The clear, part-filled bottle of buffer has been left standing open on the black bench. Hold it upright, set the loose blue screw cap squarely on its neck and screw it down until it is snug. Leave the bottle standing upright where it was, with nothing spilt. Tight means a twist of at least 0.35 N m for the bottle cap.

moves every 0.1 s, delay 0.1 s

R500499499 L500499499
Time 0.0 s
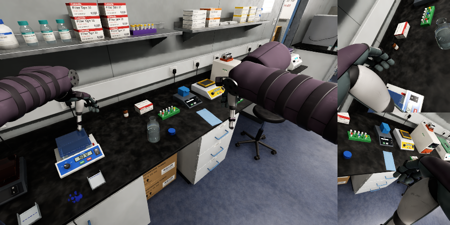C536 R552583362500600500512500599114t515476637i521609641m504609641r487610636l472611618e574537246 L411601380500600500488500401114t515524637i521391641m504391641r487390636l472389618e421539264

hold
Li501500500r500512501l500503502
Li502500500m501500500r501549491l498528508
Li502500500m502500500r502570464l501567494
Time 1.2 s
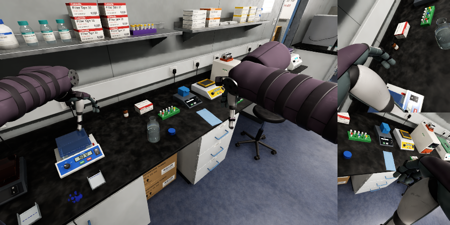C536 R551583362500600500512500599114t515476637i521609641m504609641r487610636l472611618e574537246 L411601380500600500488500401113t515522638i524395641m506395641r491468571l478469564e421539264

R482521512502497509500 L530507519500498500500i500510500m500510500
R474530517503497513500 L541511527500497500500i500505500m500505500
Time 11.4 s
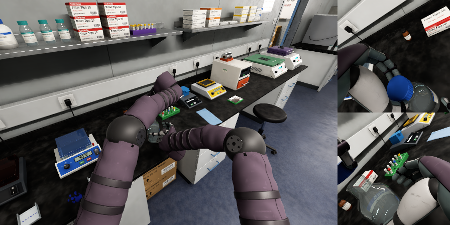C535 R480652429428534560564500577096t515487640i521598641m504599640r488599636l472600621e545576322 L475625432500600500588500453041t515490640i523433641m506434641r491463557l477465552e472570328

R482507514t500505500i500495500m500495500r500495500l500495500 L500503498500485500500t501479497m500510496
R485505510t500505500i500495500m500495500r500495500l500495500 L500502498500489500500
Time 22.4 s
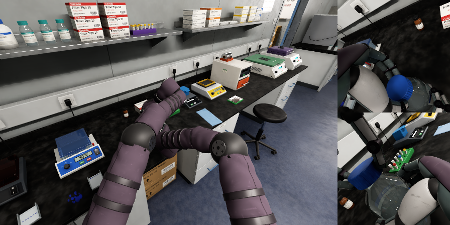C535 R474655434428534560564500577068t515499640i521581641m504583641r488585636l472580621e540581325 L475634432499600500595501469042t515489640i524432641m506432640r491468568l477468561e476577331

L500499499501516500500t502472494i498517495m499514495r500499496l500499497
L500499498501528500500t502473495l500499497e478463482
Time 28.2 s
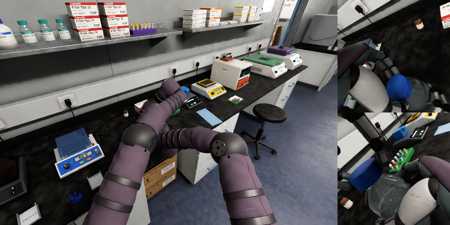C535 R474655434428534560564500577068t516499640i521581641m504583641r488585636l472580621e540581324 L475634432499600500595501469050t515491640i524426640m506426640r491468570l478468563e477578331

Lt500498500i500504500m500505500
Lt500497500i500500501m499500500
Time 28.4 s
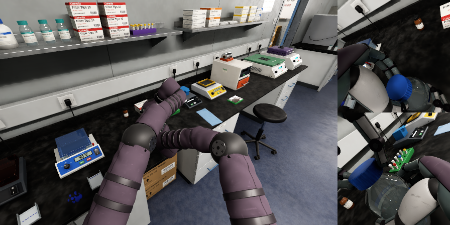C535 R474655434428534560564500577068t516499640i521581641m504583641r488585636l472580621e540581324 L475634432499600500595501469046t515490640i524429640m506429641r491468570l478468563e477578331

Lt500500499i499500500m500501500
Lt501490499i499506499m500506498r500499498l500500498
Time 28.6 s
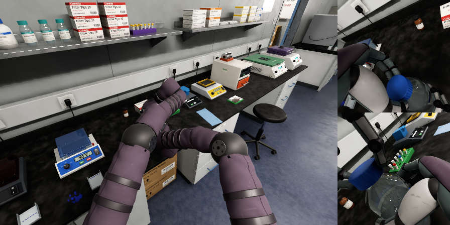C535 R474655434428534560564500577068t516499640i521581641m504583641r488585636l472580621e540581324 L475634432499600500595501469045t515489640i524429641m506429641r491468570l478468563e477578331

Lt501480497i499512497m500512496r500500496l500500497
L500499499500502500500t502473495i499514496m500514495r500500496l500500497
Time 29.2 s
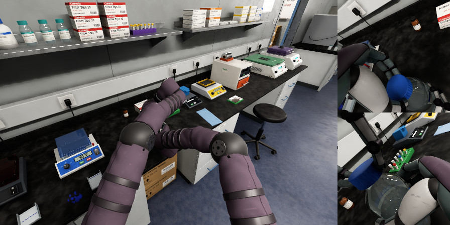C535 R474655434428534560564500577068t516499640i521581641m504583641r488585636l472580621e540581324 L475634432500600500593500463041t515487639i524431640m506432640r491467564l478468558e475575330

L501499498500547500500r500499497l500499497
L501499498500554500500
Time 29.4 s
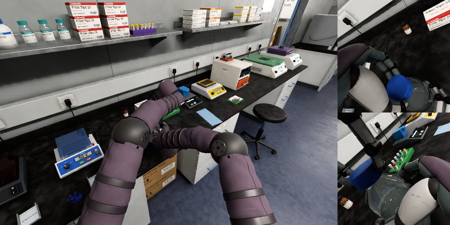C535 R474655434428534560564500577068t516499640i521581641m504583641r488585636l472580621e540581324 L475634432500600500581500442041t515488640i524431640m507432640r491466561l478467555e468564324

L501500498500558500500t501472494r500499497l499499498
L501500498500559499500
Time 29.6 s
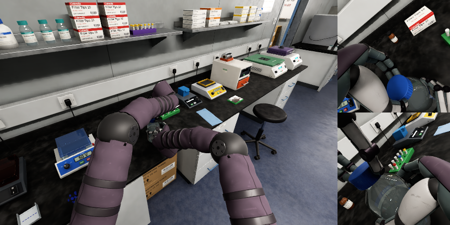C535 R474655434428534560564500577068t516499640i521581641m504583641r488585636l472580621e540581324 L475634432499600500559500420041t515487640i524431641m507432640r491466560l478466554e461559321

L501500498500559499500
Rt498528498l501498500 L501500498500558499500m499514495r500498499l500499499
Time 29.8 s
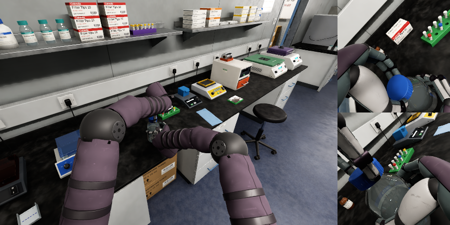C535 R474655434428534560564499577068t516499640i521581641m504583641r488585636l472580621e540581325 L475634432499600499529499404041t515487640i524431641m507432640r491465558l477466553e453556319

L501500498501556499500
L501500499501554499500
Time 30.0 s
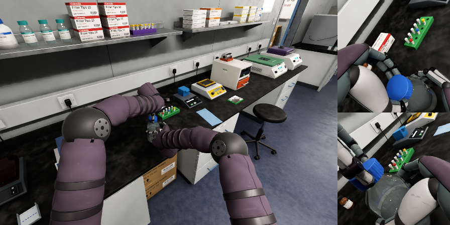C535 R474655434428534560564499577068t515499640i521581641m504583641r488585636l473580621e540581325 L475634432499600499497499400041t515487640i524431641m506432640r491464557l477465552e445557320

L501499499500551499500
L500499499500548499500
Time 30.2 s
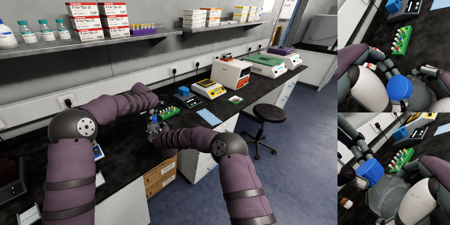C535 R474654434428534561564500577068t515499640i521581641m504583640r488585636l473580621e540581325 L476634432499600500467500406041t518487640i523431641m505432640r491463557l477465552e437561322

L500500498500541499500
L500500498500533498500t494472494i499516495m501512496
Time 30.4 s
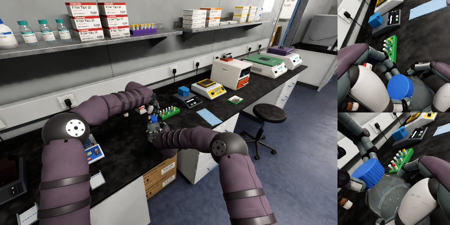C535 R475654434428534561565499576068t515499640i521581640m504583640r488585636l473580621e540581324 L476634433499600501444500417040t522487640i523431641m505434640r491463557l477465552e431566325

L500500498499522499500t490472494m501511496
L500500498
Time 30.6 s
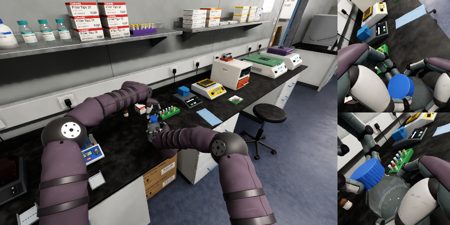C535 R474654434429534561565499576066t515500640i521579640m505583640r488584636l473580620e540581324 L476634432500600501430500428040t523487639i523431641m505434640r491463557l477465552e429570327

Ri499487498m499490499r500495499 Lt488472494
hold
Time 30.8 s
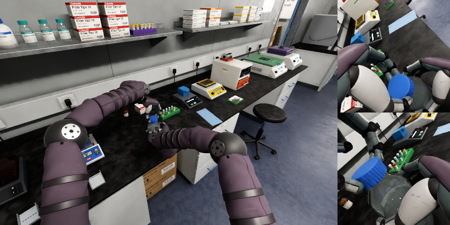C535 R474655434429534561565499576064t516501640i521578640m505582640r488584636l473581620e539581324 L476634432500600500426500432040t523487640i523430641m506434640r491463557l477465552e429572328

Lt487473494
hold
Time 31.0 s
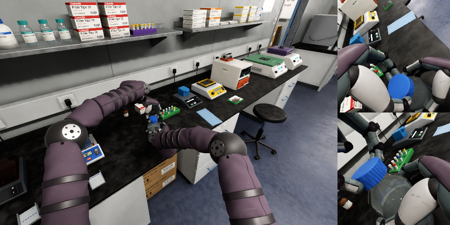C535 R474655434429534561565499576064t516501640i520578640m504581641r487584636l473581620e539581324 L476634432500600500426500433040t522487640i523430641m506434640r491463557l477465552e429572328

R502499499t498517500i500492499m500495499r501497500l500497500 Lt495483497i500511497m501507497
Rt500504500i500498500m500499500r500499500l500499500 Lt498496500i500503500m500502500
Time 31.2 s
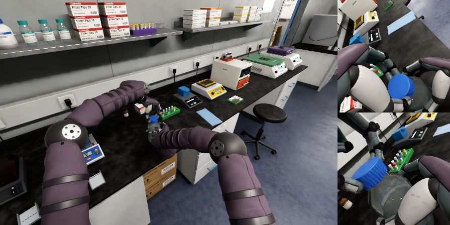C535 R474655434429534561565499576064t516501640i520578640m504581641r487584636l473581620e539581324 L476634432500600500426500433040t522487640i523430641m506434640r491463557l477465552e429572328

Rt500499500i500502500m500502500r500502500l500502500 Lt500502500i500499500m500499500
Rt500497500i500504500m500503500r500504500l500504500 Lt499504500i500497500m500496500
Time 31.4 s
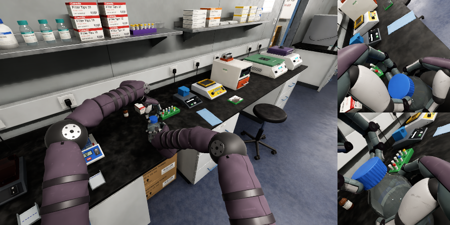C535 R474655434429534561565499576066t516500640i520579641m504582641r487584636l473582620e539581324 L476634432500600500426500433042t523488640i523429641m506433641r491463557l477465552e429572328

Rt499494500i500509500m500507500r500507500l500509500 Lt499506500i500494500m500491500r500501501l500501501
Rt499482499i500520500m500518500r500517500l500521500 Lt496511500i500487500m500483500r500502506l500502505
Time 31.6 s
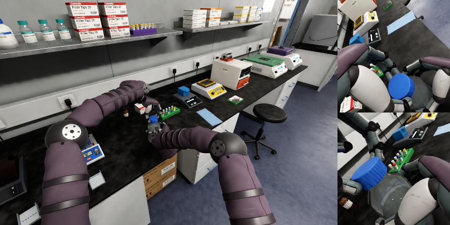C535 R474655434428534561564499576070t516497640i520582641m504584641r487587636l473585620e540581324 L476634432500600500426500433047t522490640i523427641m506430640r491463557l477465552e429572328

Rt499481498i500519500m500517500l500517501 Lt495508500i500490500m500488500r501504508l501503507
Rt500491499m500511499 Lt495504500i500495500m501495500r501504508l501502507
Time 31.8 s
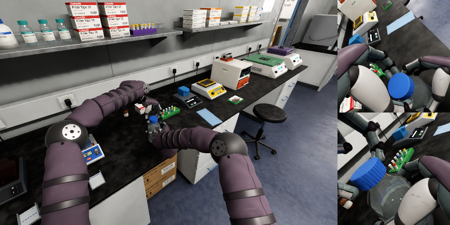C535 R474655434428534561564500577095t515486640i520595641m504596641r487598636l473600621e540581324 L476635432500600500425500433063t520497640i523419641m506419641r491465561l477467555e429572328

Rt500499500l500500501 Lt497500500i500501500r500502506l500501505
Rt500502501l500502500 Lr500500504
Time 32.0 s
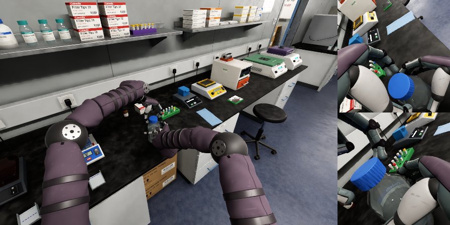C535 R474655434428534560564500577107t515480639i521602641m504602641r487603636l473604621e540581324 L475635432500600500425500433067t517499640i523416641m506417641r492468566l478468560e429572328

R501498498 L501498499t499500500r500500503
R503498497 L501495499l500500501
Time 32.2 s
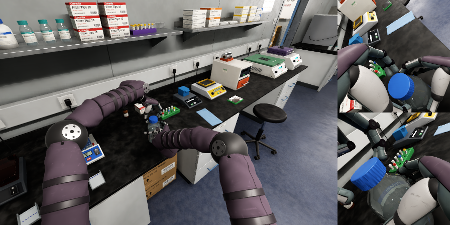C535 R474655434428534560564500577106t515481639i521602641m504603640r487603636l472605621e540581324 L475635432500600500425500433066t516499640i523418641m507417641r491468569l478468562e429572328

R506496495 L501490498
R512494490 L501482498
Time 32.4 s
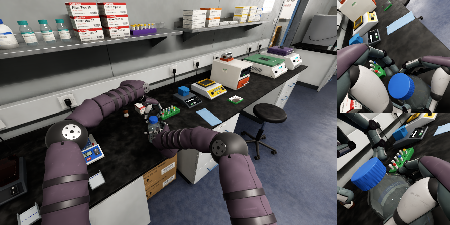C535 R474654434428534560564500577106t515481640i521602641m504603640r487603636l472606621e540581324 L475634432500600500425500433066t516499640i523418641m507418641r492468570l478468562e429572328

R519490485 L500475496e500497498
R525488479 L497472490
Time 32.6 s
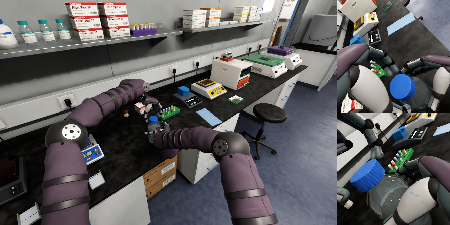C535 R476654432428534560564500577106t515481640i521602641m504603640r487603636l472606621e543578323 L475631432500600500425500433066t515499640i523418641m507418641r492468570l478468563e429571327

R528485477 L491473481
R529482475 L484477468
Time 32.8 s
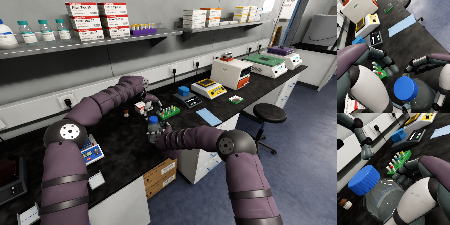C535 R479652430428534560564500577106t515481640i520602641m504603640r487603636l472606621e545576322 L475628431500600500425500433066t515499640i523418641m507418641r492468570l478468563e429570327

R530477475 L479481457
R530473475 L476486450
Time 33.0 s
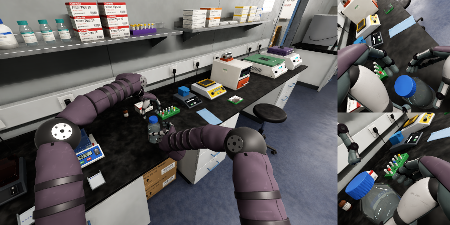C535 R484650426428534561564500577106t515481640i520602641m504603640r487603636l472606621e549572320 L473624427500600500425500433066t515499640i523418641m507418641r492468570l478468563e426566323

R528471476 L477488452
R523475481 L481491461
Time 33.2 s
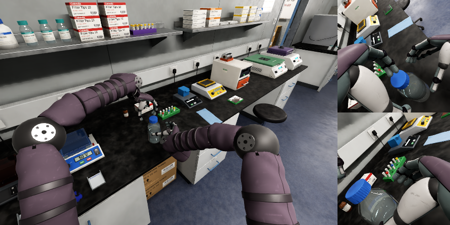C535 R490644421428534561564500577106t515481640i520602641m504603640r487603636l472606621e555565315 L468621417500600501425500433066t515499640i523418641m507418641r492468570l478468563e419558312

R516482487 L487494473
R509490493 L493497485
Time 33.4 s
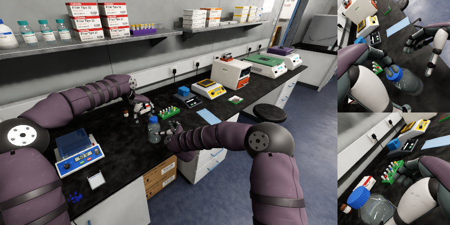C535 R494640418428534561564500577106t515481640i520602641m504603640r487603636l472606621e558561312 L465619411500600501425500433066t515499640i523418641m507418641r492468570l478468563e417555307

hold
hold
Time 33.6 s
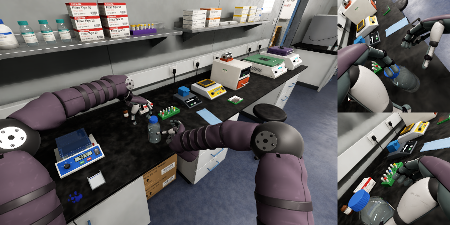C536 R494642412428534560564500577106t515481640i520602641m504603640r487603636l472606621e557563306 L462622404500600500426500433066t515499640i523418641m507418641r492468570l478468563e416556301

hold
hold
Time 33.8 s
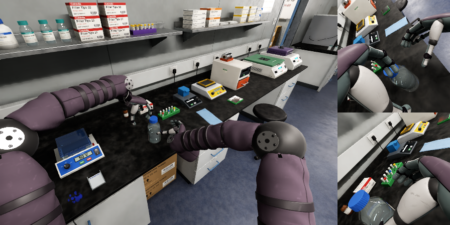C535 R495639417428534560564500577106t515481640i520602641m504603640r487603636l472606621e558560311 L463619409500600500425500433066t515499640i523418641m507418641r492468570l478468563e417554306

hold
hold
L501498499
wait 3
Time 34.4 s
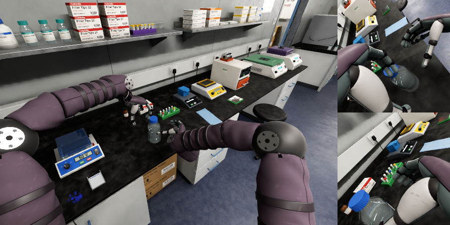C535 R495639417428534560564500577106t515481640i520602641m504603640r487603636l472606621e558560311 L463619409500600500425500433066t515499640i523418641m507418641r492468570l478468563e417554306

hold
hold
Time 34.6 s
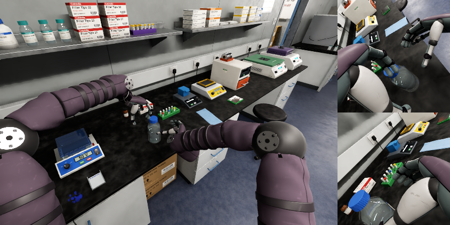C535 R495639417428534560564500577106t515481640i520602641m504603640r487603636l472606621e558560311 L463619409500600500425500433066t515499640i523418641m507418641r492468570l478468563e417554306

hold
hold
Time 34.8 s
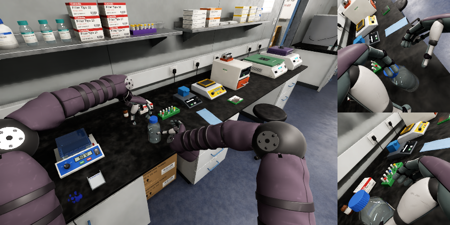C535 R495639417428534560564500577106t515481640i520602641m504603640r487603636l472606621e558560311 L463619409500600500425500433066t515499640i523418641m507418641r492468570l478468563e417554306

hold
hold
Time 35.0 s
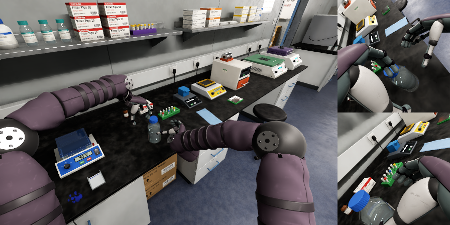C535 R495639417428534560564500577106t515481640i520602641m504603640r487603636l472606621e558560311 L463619409500600500425500433066t515499640i523418641m507418641r492468570l478468563e417554306

done
